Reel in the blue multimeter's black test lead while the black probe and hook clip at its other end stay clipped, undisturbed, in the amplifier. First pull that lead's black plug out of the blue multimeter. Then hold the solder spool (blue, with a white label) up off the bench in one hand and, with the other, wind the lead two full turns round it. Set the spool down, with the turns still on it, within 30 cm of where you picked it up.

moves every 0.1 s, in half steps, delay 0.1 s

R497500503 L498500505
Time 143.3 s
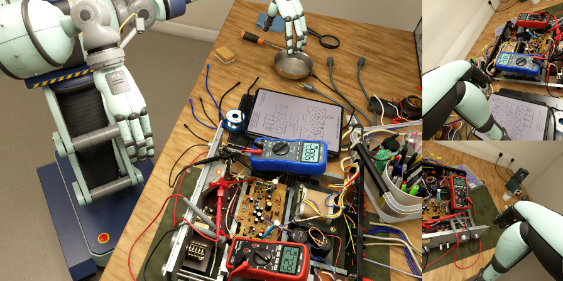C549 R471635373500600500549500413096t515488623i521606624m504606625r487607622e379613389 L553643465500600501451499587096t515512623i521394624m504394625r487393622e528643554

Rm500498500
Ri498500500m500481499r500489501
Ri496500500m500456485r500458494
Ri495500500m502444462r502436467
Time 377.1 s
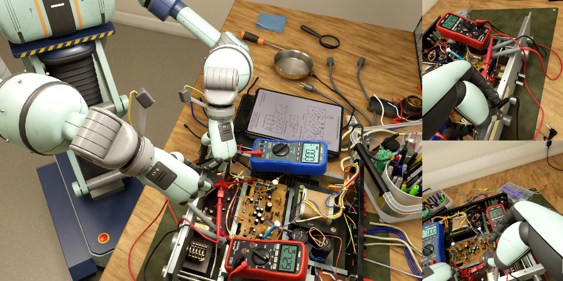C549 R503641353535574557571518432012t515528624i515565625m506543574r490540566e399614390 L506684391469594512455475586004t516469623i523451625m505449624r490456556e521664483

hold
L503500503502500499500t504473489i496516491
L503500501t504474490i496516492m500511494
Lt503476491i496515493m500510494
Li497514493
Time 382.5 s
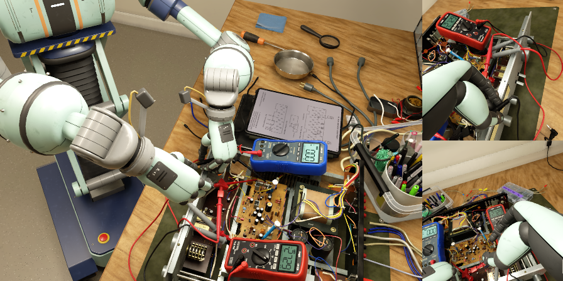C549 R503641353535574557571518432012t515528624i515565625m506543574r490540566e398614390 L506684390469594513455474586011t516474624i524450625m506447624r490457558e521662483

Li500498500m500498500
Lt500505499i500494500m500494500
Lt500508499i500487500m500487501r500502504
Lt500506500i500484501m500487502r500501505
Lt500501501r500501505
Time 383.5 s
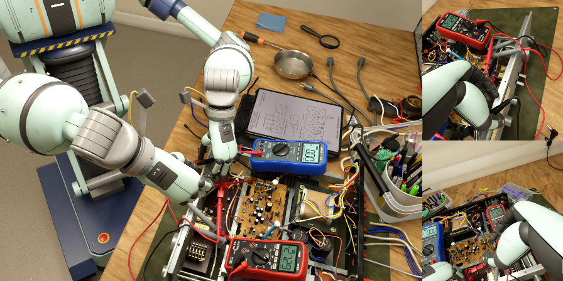C549 R503641353535574557571518432012t515528624i515565625m506543574r490540566e398614390 L506684390469594513455474586030t515476625i524432626m506432625r490460566e521662483

L499496503
L499494503
L499492503
hold
L498494505
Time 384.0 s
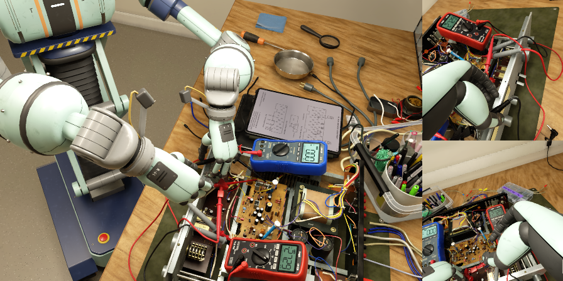C549 R503641353535574557571518432012t515528624i515565625m506543574r490540566e398614390 L506683390469594513455474586028t516475624i524432626m506432625r490460566e522662483

hold
hold
L499498503
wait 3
L499492503
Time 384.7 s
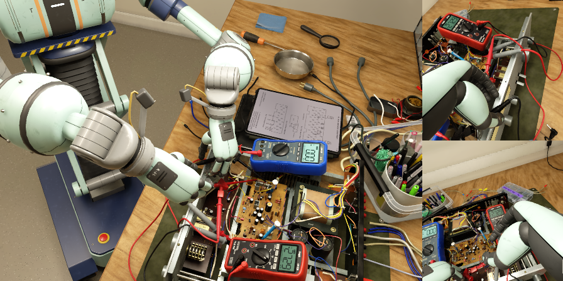C549 R503641353535574557571518432012t515528624i515565625m506543574r490540566e398614390 L506683390469594513455474586028t516475624i524432626m506432625r490460566e522662483

L501486504
L501480504
L503476503
L507468502
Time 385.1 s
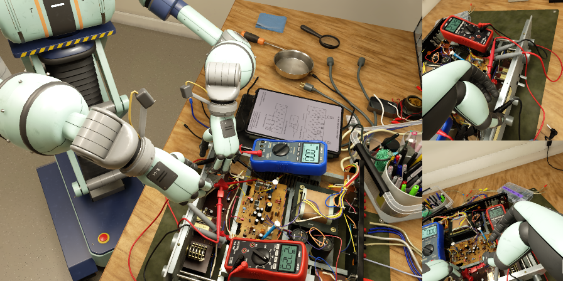C549 R503641353535574557571518432012t515528624i515565625m506543574r490540566e398614390 L507680390469594513455474586028t516475624i524432626m506432625r490460566e522661482

L512460504
L517454510
L523450521
L528446532
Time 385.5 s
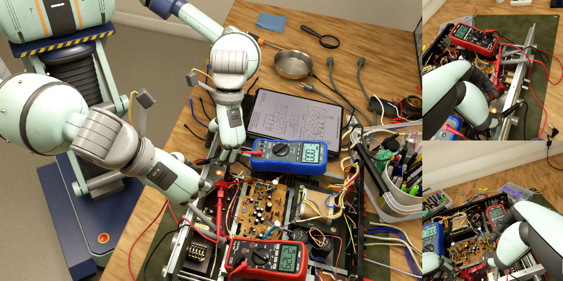C549 R503641353535574557571518432012t515528624i515565625m506543574r490540566e398614390 L511671391469594513455474585028t516475624i524432626m506432625r490460566e523657481

L533446541
L538442547
L541440550
L541440550e517464517
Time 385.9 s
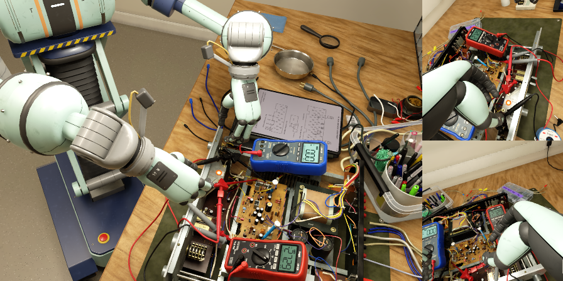C549 R503641353535574557571518432012t515528624i515565625m506543574r490540566e398614390 L520658401469594512455474586028t516475624i524432626m506432625r490460566e529650487

L538444547e520456522
L531452539e516458517
L523466530e509468507
L511482517e503482497
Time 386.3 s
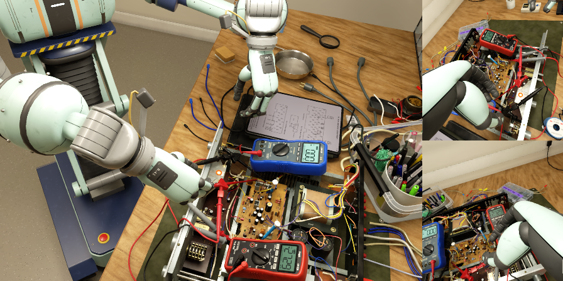C549 R503641353535574557571518432012t515528624i515565625m506543574r490540566e398614390 L526649409469594513455474586028t516475624i524432626m506432625r490460566e532643493

hold
hold
L496498501498500501500
hold
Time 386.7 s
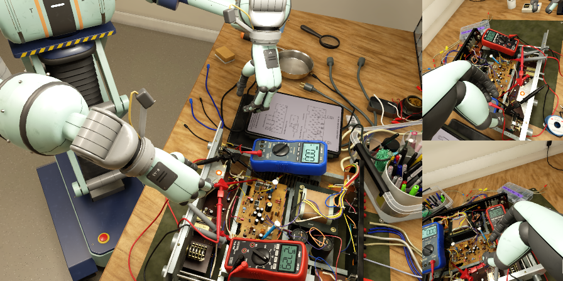C549 R503641353535574557571518432012t515528624i515565625m506543574r490540566e398614390 L527647410469594512455474586028t516475624i524432626m506432625r490460566e533640496

hold
hold
hold
hold
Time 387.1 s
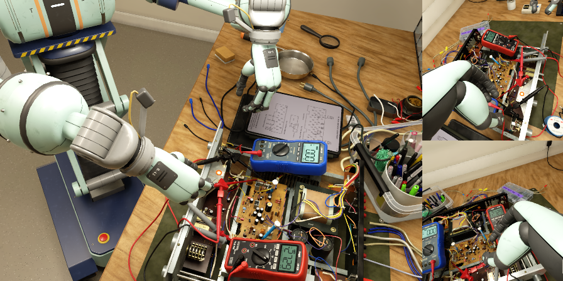C549 R503641353535574557571518432012t515528624i515565625m506543574r490540566e398614390 L527647410469594512455474586028t516475624i524432626m506432625r490460566e533640496

hold
hold
L499498503
hold
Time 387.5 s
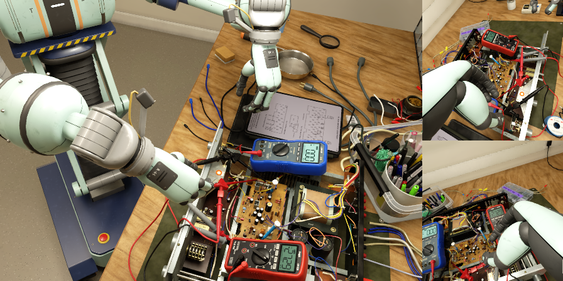C549 R503641353535574557571518432012t515528624i515565625m506543574r490540566e398614390 L527647410469594512455474586028t516475624i524432626m506432625r490460566e533641496

done
